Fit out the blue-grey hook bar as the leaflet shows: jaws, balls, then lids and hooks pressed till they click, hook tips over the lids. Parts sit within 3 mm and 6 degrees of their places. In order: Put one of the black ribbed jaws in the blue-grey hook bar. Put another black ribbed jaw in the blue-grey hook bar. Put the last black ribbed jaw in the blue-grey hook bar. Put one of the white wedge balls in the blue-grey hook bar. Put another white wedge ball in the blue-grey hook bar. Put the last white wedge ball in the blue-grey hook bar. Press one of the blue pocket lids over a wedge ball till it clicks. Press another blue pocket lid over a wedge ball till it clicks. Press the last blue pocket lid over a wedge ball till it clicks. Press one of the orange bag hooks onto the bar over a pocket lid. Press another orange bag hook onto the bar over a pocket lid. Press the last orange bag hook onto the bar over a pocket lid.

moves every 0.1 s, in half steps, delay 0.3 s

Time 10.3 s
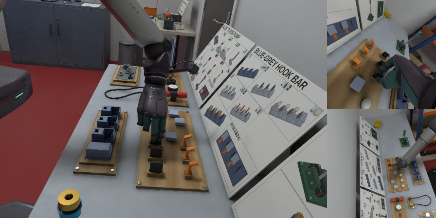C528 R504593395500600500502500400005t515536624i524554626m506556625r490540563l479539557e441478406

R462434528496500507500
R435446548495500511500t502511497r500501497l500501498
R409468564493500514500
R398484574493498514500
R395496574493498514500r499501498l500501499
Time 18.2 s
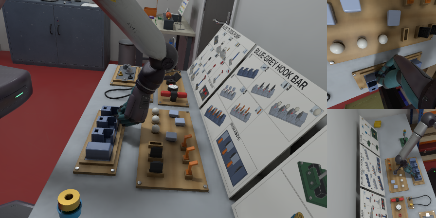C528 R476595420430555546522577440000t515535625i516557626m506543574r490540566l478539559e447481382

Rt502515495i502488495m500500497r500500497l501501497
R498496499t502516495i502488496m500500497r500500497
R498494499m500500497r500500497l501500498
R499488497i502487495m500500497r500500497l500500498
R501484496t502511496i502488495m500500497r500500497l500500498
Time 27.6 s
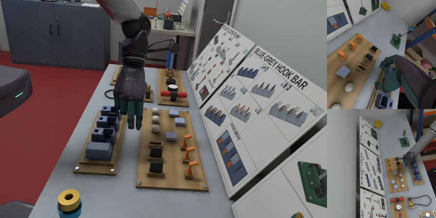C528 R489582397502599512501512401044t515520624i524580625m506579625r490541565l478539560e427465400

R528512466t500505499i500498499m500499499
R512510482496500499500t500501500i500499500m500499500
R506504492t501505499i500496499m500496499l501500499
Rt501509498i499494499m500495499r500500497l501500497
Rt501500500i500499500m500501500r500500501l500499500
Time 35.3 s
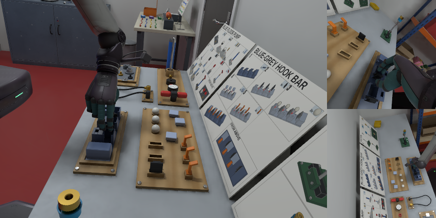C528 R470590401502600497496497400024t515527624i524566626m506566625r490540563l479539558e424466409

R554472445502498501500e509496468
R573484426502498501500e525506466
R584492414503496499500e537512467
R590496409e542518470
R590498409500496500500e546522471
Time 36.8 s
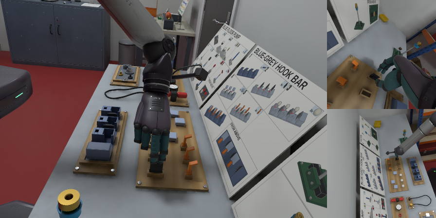C528 R504587367500600500501500400023t515528624i524565626m506566626r490540566l479539560e438473394

hold
R498510499
R498522499
R498528499
R498524499
R498516499
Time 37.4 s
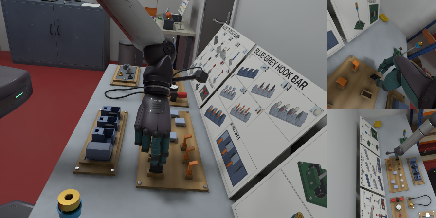C528 R504588367500600500501500400023t515528624i524565626m506566626r490540566l479539560e439473395

R498510499
R498504499
hold
hold
Rt500505500i500494500m500495500
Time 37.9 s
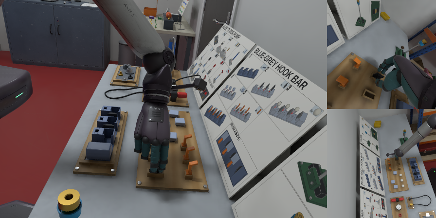C528 R504593367500600500501500400023t515528624i524565626m506566626r490540566l479539560e441476395

hold
Ri500493500m500494500
Rt500504500i500493499m500494499
Rt500504500i500493499m500494499
Rt500504500i500494500m500495500
Rt500499500i500499500m500496500
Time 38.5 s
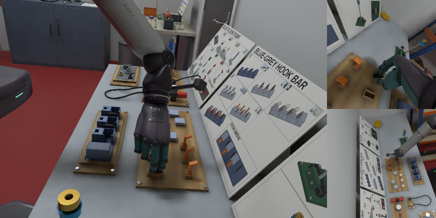C528 R504593367500600500501500400013t515532624i524560626m506561626r490540566l479539560e441476395

Rt500504499i499499499m500500499
Rt501509497i499497498m500499498r500501498l500501498
Rt501512496i499496498m500498498r500500497l501500497
Rt501510497l501501497
R498488499i498494498m500495498r500500497l501501497
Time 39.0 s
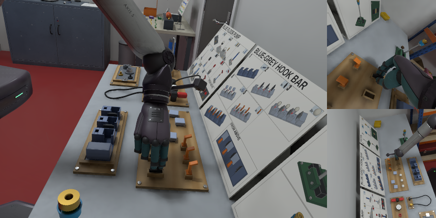C528 R504593367500600500501500400007t515533625i524555625m506556625r490540566l479539560e441476395

R497472498r500500497
R494450501499500502500l500500498
R488436504498500503500m499496499r500500497l500500498
R464434522496498507500
R437444537495498511500r500501497l500501498
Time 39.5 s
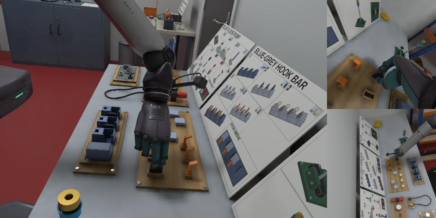C528 R505591367500600500501500400005t515535624i523555625m507556624r490540561l479540555e441475395

R410464553493500514500e448464513
R396482558493500514500
R393496559493500514500r500501499l500501498
R396500558493500514500
R410504553494500513500
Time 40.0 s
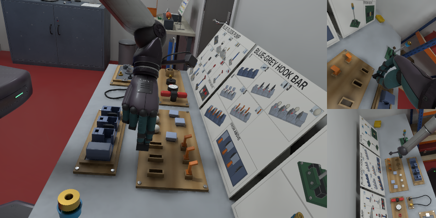C528 R493579373494600496502496400005t515535624i523555625m506556625r490541558l478541553e431468397

R425508544495500511500r499501499
R449514529496500509500
R470518516
R485516504
hold
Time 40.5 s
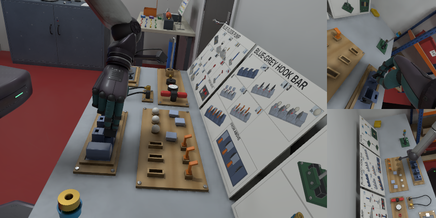C528 R475580384486599492503492400005t515535624i523555625m506556625r490542557l478542551e423464401

hold
hold
R499506497497504501500
R501512496496506499500
R501516491496506499500
R500512486
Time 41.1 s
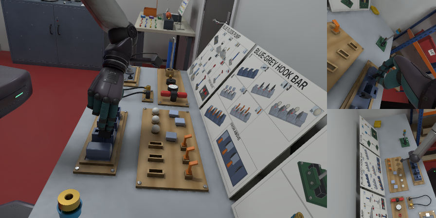C528 R471582386483598491503491400005t515535624i523555625m506556625r490542556l478542551e424464402

R499512487
R498514492t500509498i499495498m500496498r500501500
R504514498
R506508499499500497500
R501502498502500489500
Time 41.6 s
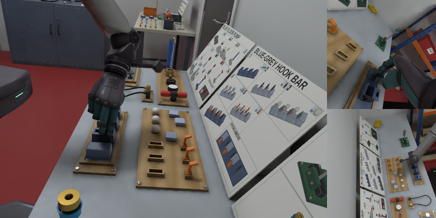C528 R472585384483598489500489401005t515535624i523555625m506556625r490542556l478542551e427466403

R492502497505500482500
R486506496508500477500
R487510494510500478500
R489516495511500483500
R491518496512500486500
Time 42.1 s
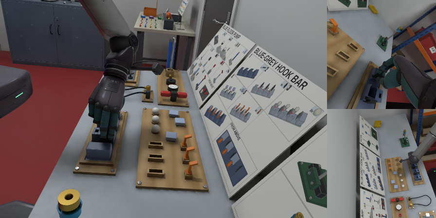C528 R473587384485598489500489401005t515535625i523555625m506555625r490543556l478542551e427467404

R492514497
R494506498505500496500
hold
hold
Rt500507498i500497499m500497499
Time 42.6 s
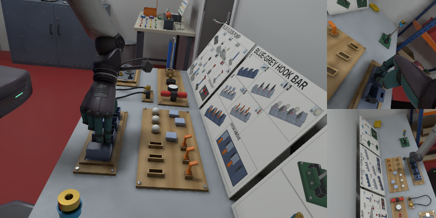C528 R471590384499600497499497400005t515535625i523554625m506555625r490543556l478542551e424464403

R498498499t500502500i500499500m500499500
Rt500499500i500501500m500501500
R498496499t500497500i500503500m500503500
R498484499t500495500i500505500m500505500
R501472506500496500500t500486499i500516500m500515500r500498503l500498504
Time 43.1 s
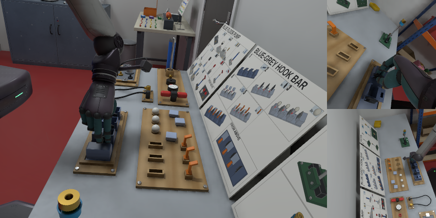C528 R471590384500600498499498400006t515534625i524555625m506556625r490543556l478542551e423464403

R512464525500488500500t500490499i500514500m500513500r500499503l500499503
R524468550500478500500r500498507l501498506
R540478577500468500500r500500504l501500503e499502509
R549488595500462500500r500500504l500500503
R556496607503458499500r500500502l500500502
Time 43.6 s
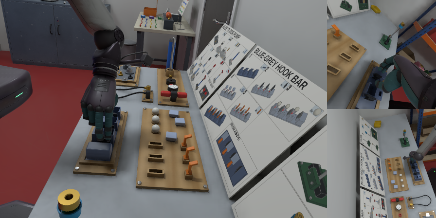C528 R472586386500600498502498400032t514522624i524570625m506570625r490542559l478540554e421463402

R558498611503458499500r500500502
R558500611503458499500
R558498611501458498500r500499501l501500501
R558498611503458499500r500499501
R558500611503456499500
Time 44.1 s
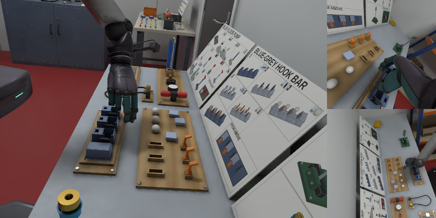C528 R483584407500600499530499405035t514522624i524571625m506571625r490541564l478540558e422464406

R558502608502458501500r500500501l500499501
R554508603500460500500
R544520585501464498500
R534532564501470498500e530534523
R519536537501478498500
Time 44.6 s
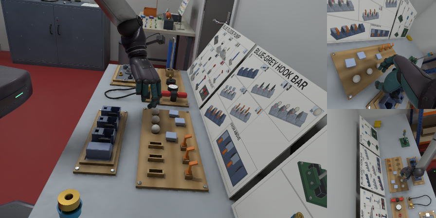C528 R495584429500600499556500417035t514522624i524571625m506571625r490540566l479539559e428470413

R508532517503486499500
R499522504
hold
hold
hold
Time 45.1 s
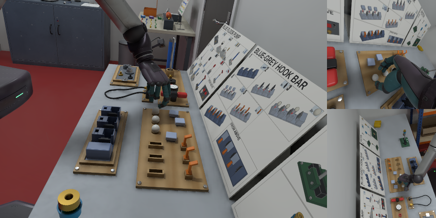C528 R503591442500600500572500431035t514522624i524571625m506571625r490540566l478539560e433476418

hold
R498510499
R498524499
R498532499
R498528499
R498518499
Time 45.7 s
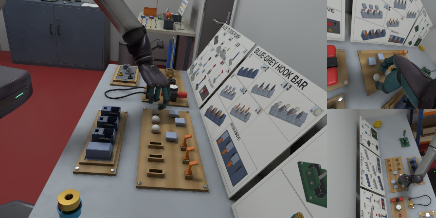C528 R502593442500600500572500431035t514522624i524571625m506571625r490540566l478539560e434477418

R498510499
R498504499
hold
hold
hold
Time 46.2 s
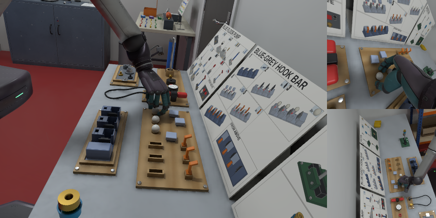C528 R503598442500600500572500431035t514522624i524571625m506571625r490540566l478539560e436480420

Rt501504500i500495500m500495500
hold
Ri500495500
Rt500503501i500495500m500495500
Ri500495500m500495500
Rt500503500i500495500m500495500
Rt500505500i500495500m500501500
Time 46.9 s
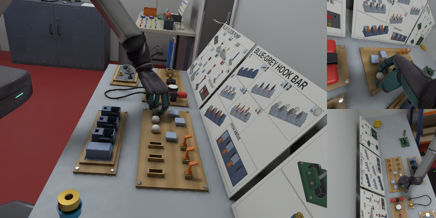C528 R503598442500600500572500431026t515525624i524566625m506567625r490540566l478539560e436480421

Rt500502500i500499500m500499500
Rt500506499i499498499m500497499r500500499l500501499
Rm500495499r500500497l501500497
R498492499t500506499i499496499m500495499
R498480499498498499500r500500497l501500497
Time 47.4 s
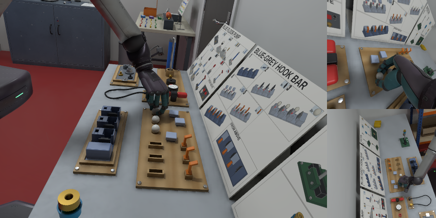C528 R503598442500600500572500431020t515528625i524562626m506564626r490540566l478539560e436480421

R495460497498490499500r500500497
R487442494500476500500t501507498l500501498
R473434487500464500500
R456438480500458500500i500497499r500501498l500501499
R438454473500456500500l500501499
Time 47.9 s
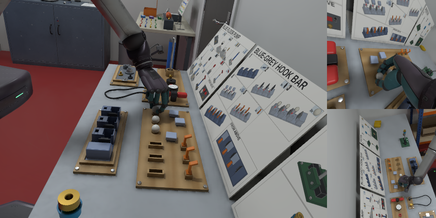C528 R503596442500600500573500432019t515528625i523561626m507563626r490540562l479539556e435479420

R427472468500456500500
R420486466500454500500t500508498m499496498r500501499l500500499
R418494464500454500500r500501499
R418498464500454500500t500509498i499496499m500495498r500501498l500500499
R418500464502456501500
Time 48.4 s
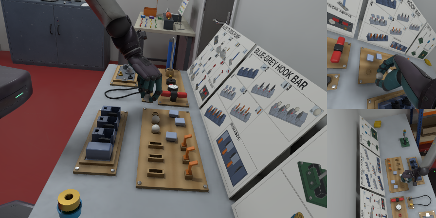C528 R493584438500600500590500456019t515528625i524561625m507563626r490541560l478541554e423466410

R421508467502458501500l500501499
R429518469500460500500e475484476
R446528476499468502500
R468534486
R487528494
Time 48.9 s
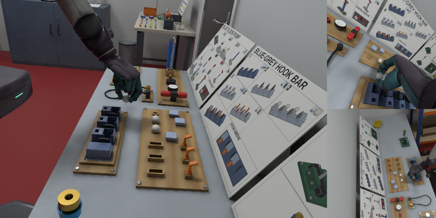C528 R478584432501600500599499485018t515528624i524561626m507562626r490542558l478541553e410458403

R497518498
hold
hold
hold
R498498499501500498500t500506499i500497499m500496499
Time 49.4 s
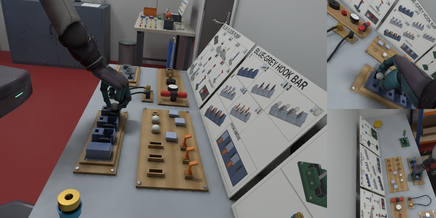C528 R470590428500600500600500502018t515528624i524561626m507562626r490542558l478541552e412459402

Rt500502500i500499500m500499500
R498498499t500499500i500501500m500501500
Rt500497500i500504500m500503500
Rt500495500i500506500m500505500
Rt500493500i500510500m500509500r500498503l500500502
Rt500497500i500507500m500506500r500497504l501498505
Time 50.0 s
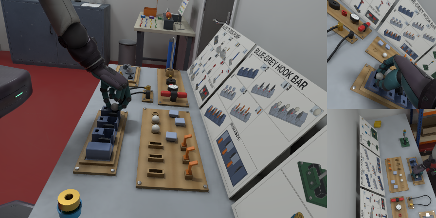C528 R470590428500600500600500502020t515527625i524561626m507563626r490542558l478541552e412459402

Rr500499506
Rl500500503
Rr500501503l500500502
Rr500500502
Rr500500502
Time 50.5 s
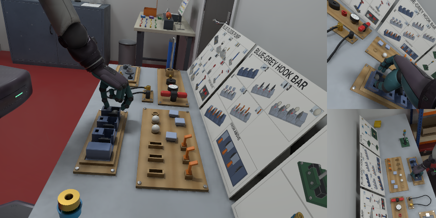C528 R470590428500600500600500502035t515521625i524571626m507571626r490540562l479540557e412459402

R498496499l500499501
R501484498
R508472498
R530466498
R556470499
R586480497l501500500
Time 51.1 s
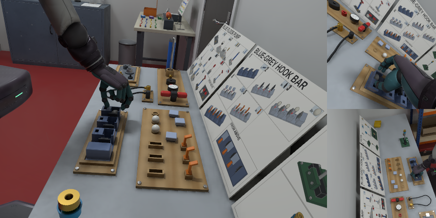C528 R470590428500600500600500502035t515522625i524571626m507571626r490540566l478539559e411458402

R607490499
R618498497
R615506497
R596518497
R572530497
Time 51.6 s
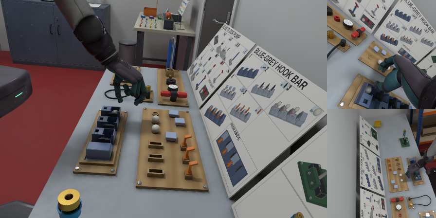C528 R483584428500600500600500502035t515522625i524571626m507571626r490540566l479539559e413459402

R542534499
R520532499e525524531
hold
R500508500
hold
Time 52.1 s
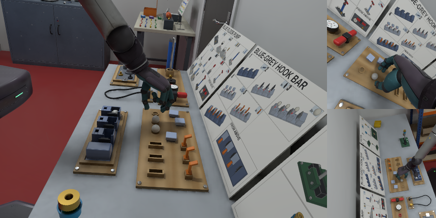C528 R502589428500600500600500502035t515522625i524571626m507571626r490540566l479539559e426466405

hold
hold
R497512501
R497524501
R498532499
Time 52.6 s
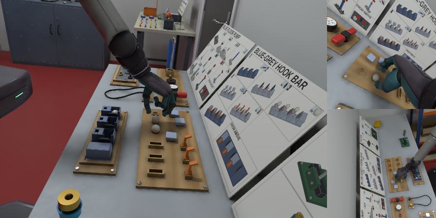C528 R503592428500600500600500502035t515522625i524571626m507571626r490540566l479539559e427468408

R499528497
R497520498
R497510498
hold
R498500499
